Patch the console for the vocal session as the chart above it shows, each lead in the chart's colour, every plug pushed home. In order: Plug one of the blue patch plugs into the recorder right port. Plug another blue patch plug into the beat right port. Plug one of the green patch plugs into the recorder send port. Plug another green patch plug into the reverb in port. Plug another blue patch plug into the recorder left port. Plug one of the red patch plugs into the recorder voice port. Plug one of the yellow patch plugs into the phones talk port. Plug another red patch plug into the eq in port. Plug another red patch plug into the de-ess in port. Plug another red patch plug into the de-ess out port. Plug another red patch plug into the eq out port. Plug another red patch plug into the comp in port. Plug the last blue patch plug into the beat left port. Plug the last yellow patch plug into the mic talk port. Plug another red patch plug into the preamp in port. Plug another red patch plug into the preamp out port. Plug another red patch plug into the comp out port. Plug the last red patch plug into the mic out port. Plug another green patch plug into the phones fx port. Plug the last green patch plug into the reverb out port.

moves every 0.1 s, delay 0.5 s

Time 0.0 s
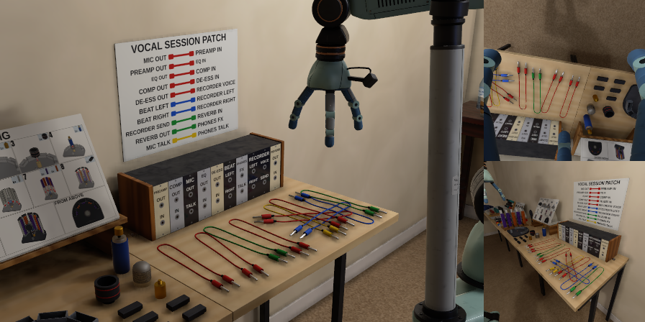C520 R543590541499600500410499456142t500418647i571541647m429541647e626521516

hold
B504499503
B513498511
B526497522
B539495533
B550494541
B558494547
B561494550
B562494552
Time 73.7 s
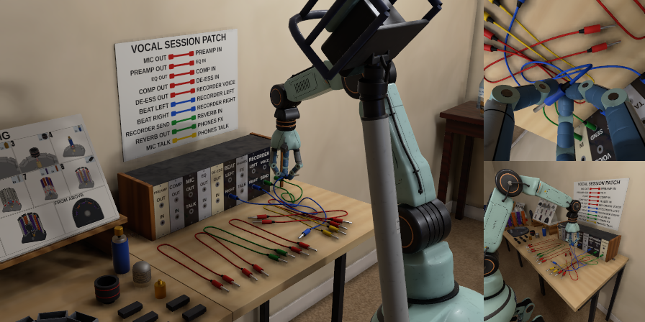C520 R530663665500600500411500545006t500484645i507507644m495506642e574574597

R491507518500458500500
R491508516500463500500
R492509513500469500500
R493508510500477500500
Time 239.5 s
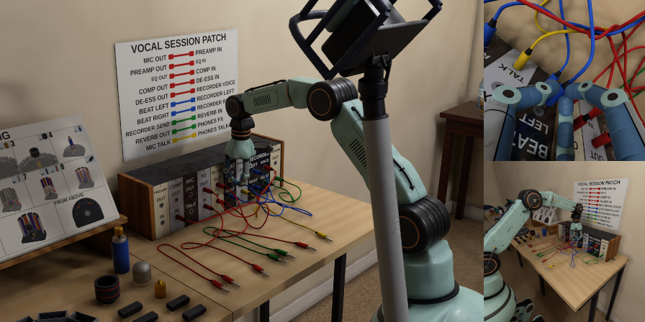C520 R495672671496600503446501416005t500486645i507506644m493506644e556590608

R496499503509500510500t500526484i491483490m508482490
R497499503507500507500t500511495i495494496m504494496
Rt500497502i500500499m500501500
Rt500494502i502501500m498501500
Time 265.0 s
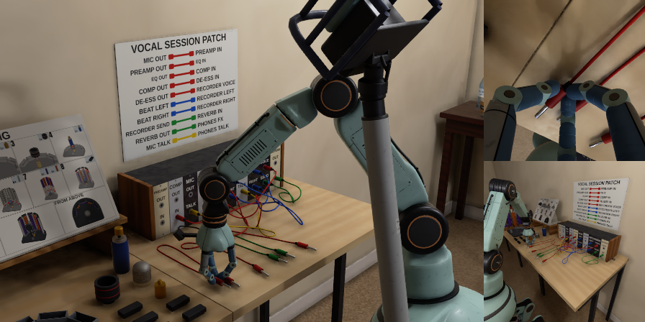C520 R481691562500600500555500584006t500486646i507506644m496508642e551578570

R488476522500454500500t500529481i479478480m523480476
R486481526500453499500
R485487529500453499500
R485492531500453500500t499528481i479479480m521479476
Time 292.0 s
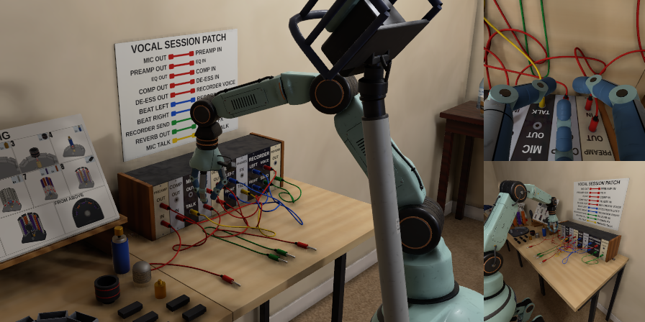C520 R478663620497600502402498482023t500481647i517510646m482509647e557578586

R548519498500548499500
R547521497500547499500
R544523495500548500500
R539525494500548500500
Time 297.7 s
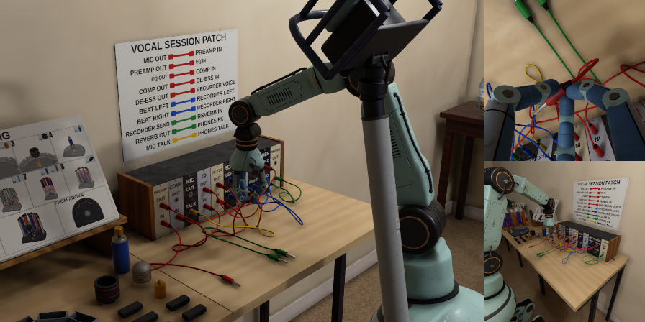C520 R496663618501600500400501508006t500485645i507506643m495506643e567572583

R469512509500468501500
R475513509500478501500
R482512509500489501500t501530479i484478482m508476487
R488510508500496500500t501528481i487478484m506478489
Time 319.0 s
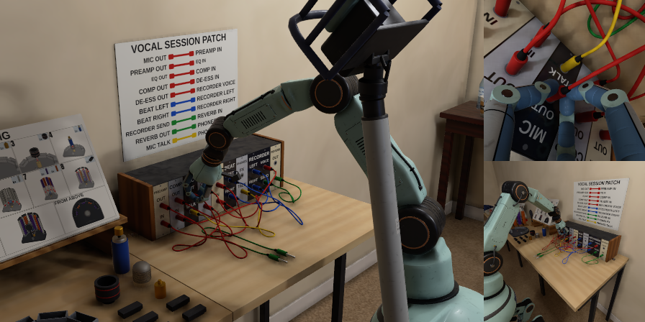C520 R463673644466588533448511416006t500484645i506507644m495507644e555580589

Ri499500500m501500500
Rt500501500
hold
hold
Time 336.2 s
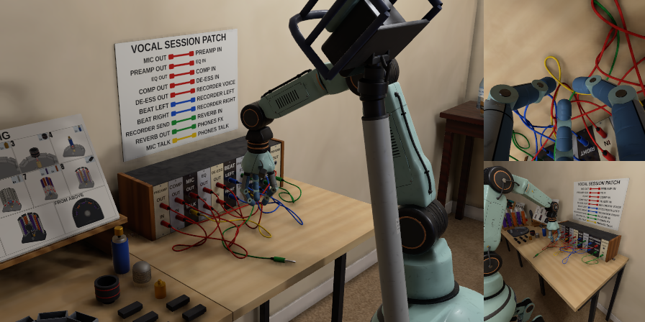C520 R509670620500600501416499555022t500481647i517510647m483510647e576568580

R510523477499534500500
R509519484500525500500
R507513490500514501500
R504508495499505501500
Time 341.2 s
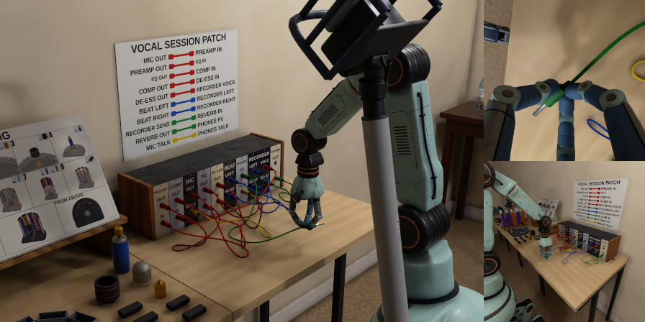C520 R547682624499600499431500572005t500484645i506506644m495506643e588564573

R506482559501460499500
R498483560501460500500
R491485560501460500500
R483489557501462500500
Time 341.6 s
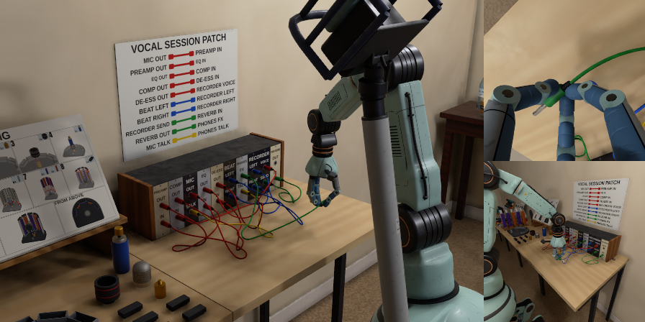C520 R558675648499600499402500520005t500485645i506506644m495506643e585566583

R476493553500463500500
R472499547500467500500
R471504541501474500500
R473509532501483500500
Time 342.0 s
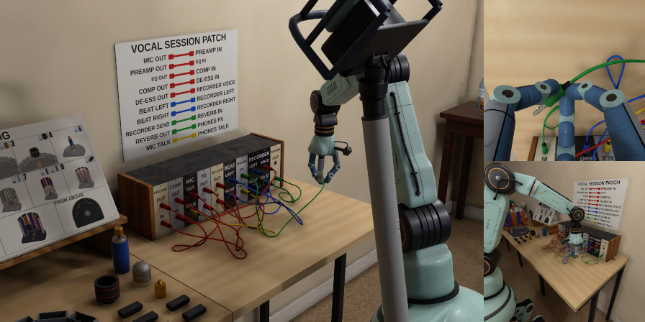C520 R559667674500600499408500461005t500485645i506506644m495506643e581573599

R475512525501490501500
R480512518501495501500
R486511513
R491509509t500526484i474482475m524483478
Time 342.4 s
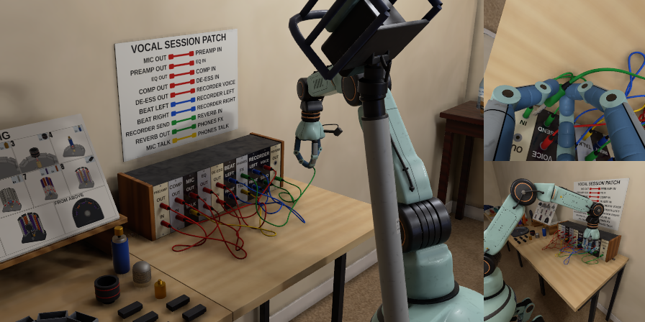C520 R549665696501600499439499420005t500485645i506506644m495506643e575587618

R495506505t500520489i480485483m518486485
R498503502m517487486
hold
hold
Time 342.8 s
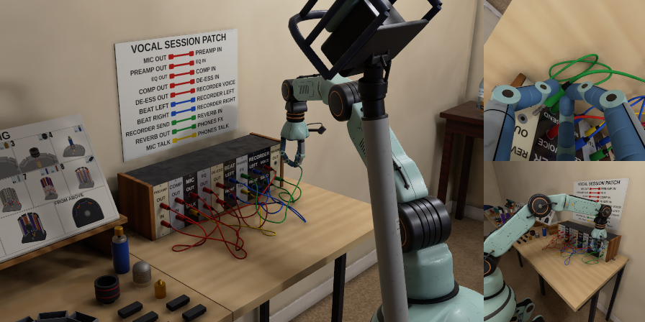C520 R540669706501600499451500413005t500485645i506506644m495506643e570598626

hold
R499500501
R497501503501501500500
R496501504501502500500
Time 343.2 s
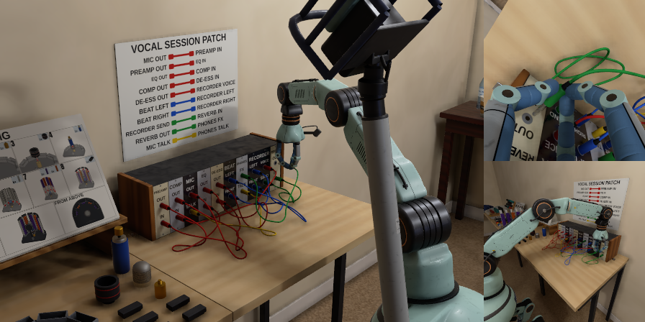C520 R538672708500600500451500413005t500484646i506506644m495506643e570600628

R496501504
R496500504500501501500
R496500504
R496500504
R496500503502500501500
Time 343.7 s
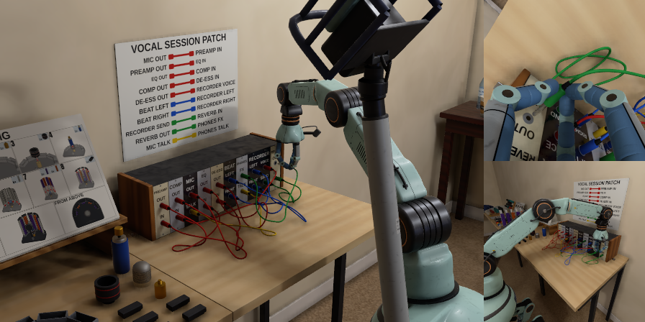C520 R537672709500600501450501413005t500484646i506506644m495506643e569601628

R497499503504500503500
R498499502503500503500
hold
hold
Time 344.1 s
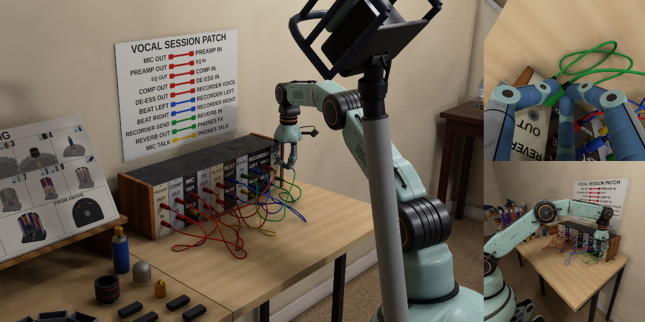C520 R535672710499600500449500414005t500484646i506506644m495506643e569604630

hold
hold
hold
hold
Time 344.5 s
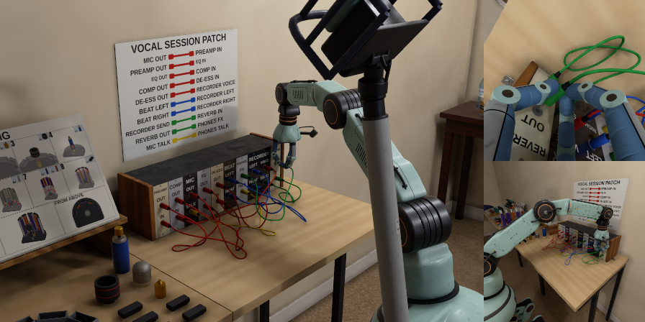C520 R534672711496600504449502414005t500484646i506506644m495506643e569602629

hold
R498500502504500505500
R497500503508500509500t500520489i481485484
R497498503510500510500t500521489i479485483
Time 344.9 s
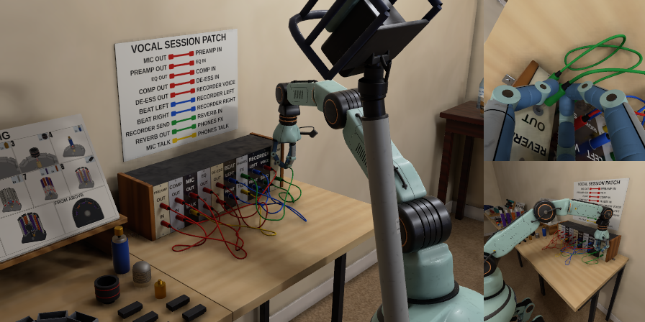C520 R534672712496600504449502414006t500484646i506506644m495506643e569602629

R496498503509499510500t500517492i483487487m514489489
R497499502506500506500t500506497i494495496m505496496
Rt500499500i501500500m499500500
Rt500497500i502501500m497501500
hold
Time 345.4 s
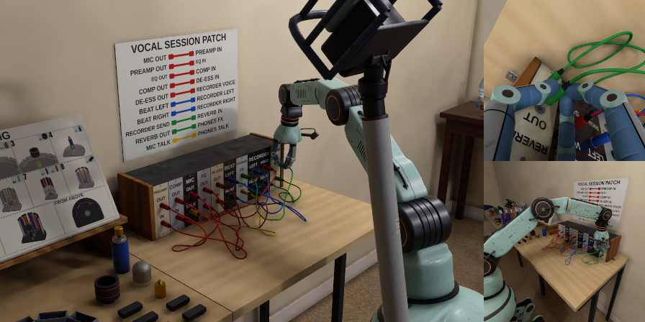C520 R533672712488599512448504414006t500484646i506506645m495507643e572595624

hold
R500501500501499501500
R501502499504498505500t500502499
R503503498508498509500
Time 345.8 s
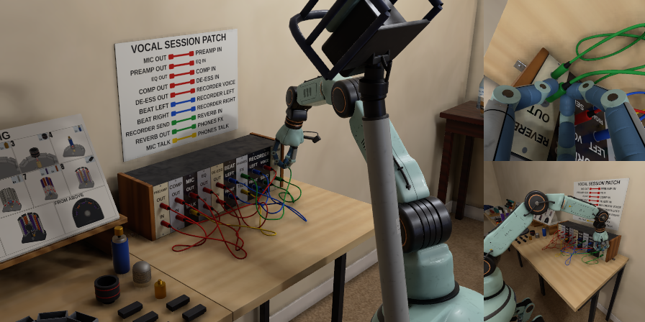C520 R532672713481596519448506415009t500483646i508508645m495507643e573592622

R503504498510499510500
R502503498510500509500t500502500
R502502498506500506500t500502500
Ri500498499
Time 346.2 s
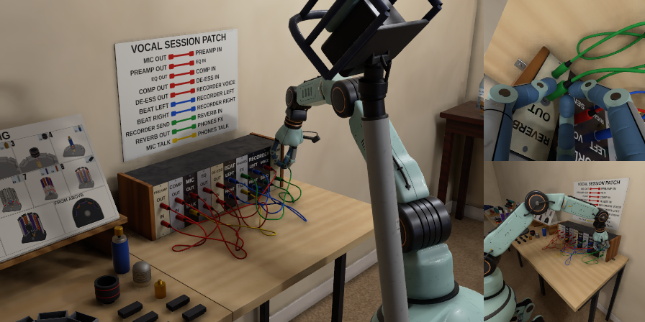C520 R532672713480596520449507414012t500481646i509509645m493508643e574590621

Rt500503499
Rt500500501i501496501m497498503
Rt500499500i501497502m493501503
Rt500501500i504499501m494500502
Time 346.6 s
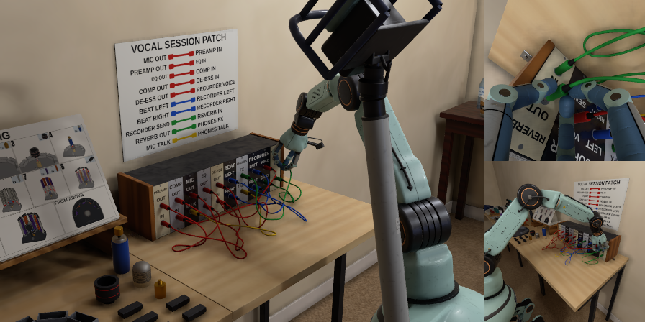C520 R533673713467589532449512415011t500482646i509509645m492508643e577584615

Rt500513494i489491492m511492493
Rt500524488i476484481m526484482
Rt500530481i469480471m532481472
Ri473481474m528482475
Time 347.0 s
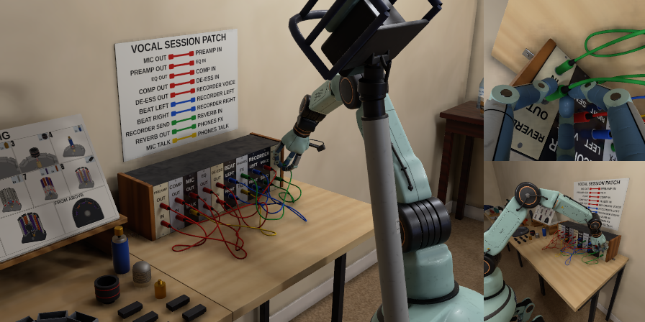C520 R533673713466588532449511415013t500482647i509508646m489507645e577584615

R499500501
hold
R498500502
R496500504
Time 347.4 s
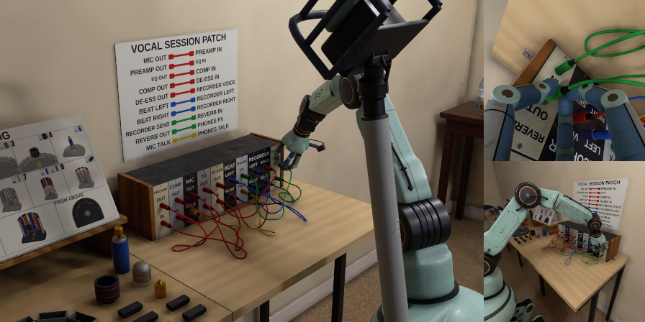C520 R533673713466588532448511415006t500484646i505507643m493506643e577584615

R493500506
R491500508
R489499510
R489500510
R492500507
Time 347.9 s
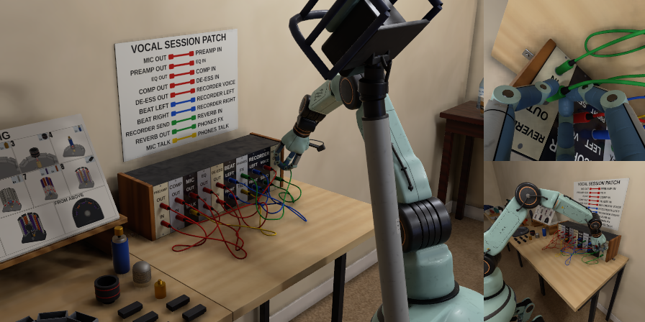C520 R533673713466588532448511415006t500485645i505507643m494506643e577585616

hold
hold
R497500502
R500500499t500527483m525482476
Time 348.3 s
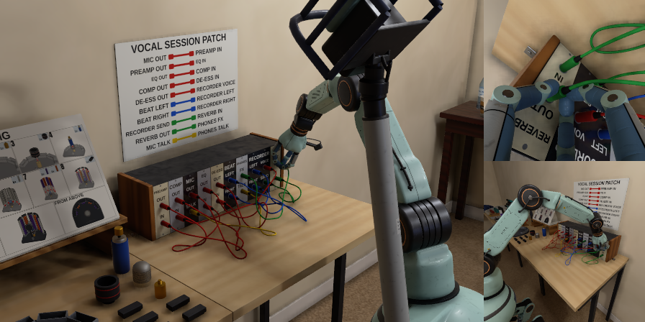C520 R530673715467589532448511415006t500485645i506508644m495507643e575587618

R500500499t500520488i480485483m518486484
Rt500507497i497494497m503495497
R499500500t500497501i510502503m491502503
Rt500496501i512503503m489503503
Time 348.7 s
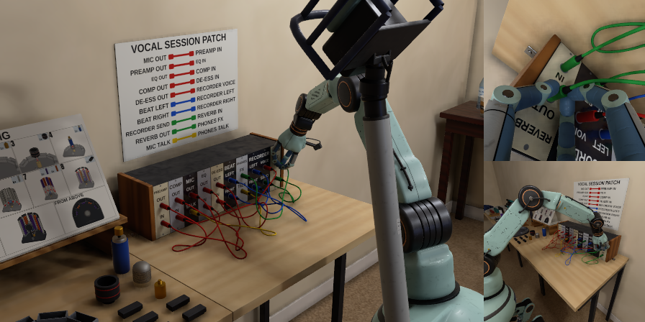C520 R531673715466589532448511415006t500485645i506508644m495507643e576587618

Ri513503503m488504504
Rt500498501i511502502m493503502
Rt500499500m498501500
Rm501500500
Rt500501500
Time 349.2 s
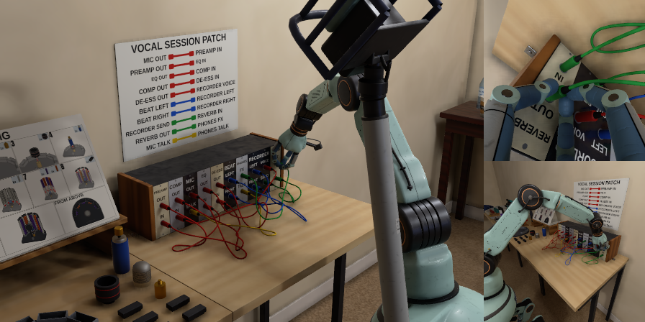C520 R531673715466588532448511415012t500482646i509508645m490507644e576586617

hold
Ri501500501
R501496499497500497500
R503490497494500493500i500499501
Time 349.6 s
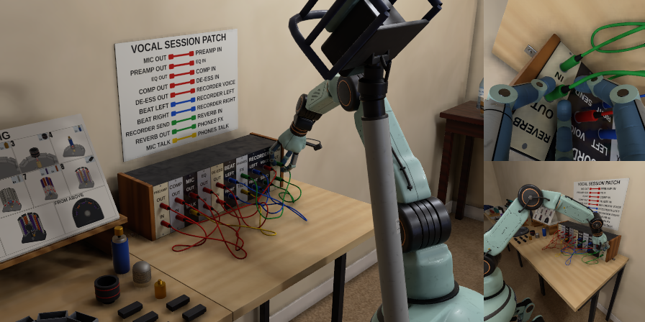C520 R530673715466588532449511415026t500480647i520511647m482510646e576586617

R505483493490500489500i499499500
R508475488487500486500i498499499
R512467481485501484500i497499499
R515463473485501484500
R517462466488500487500
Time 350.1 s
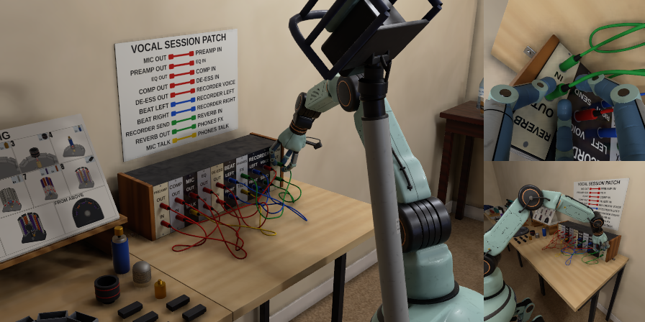C520 R531671714470591528449510415025t500481647i520511648m483510647e575587618

R518462461491500490500
R518465457494500495500
R517468455
R518469452
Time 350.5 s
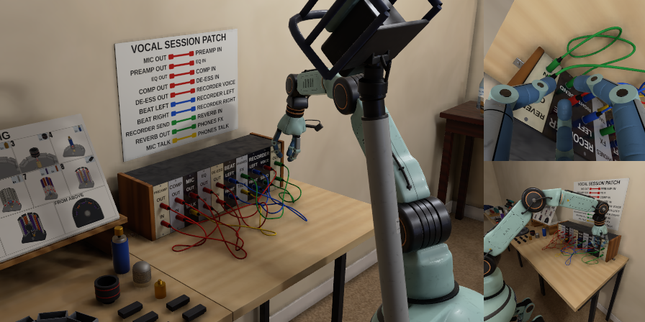C520 R536658706491599509450503414023t500481647i518510647m483510647e573589619

R517471451
R516474453
R515477456
R513481461
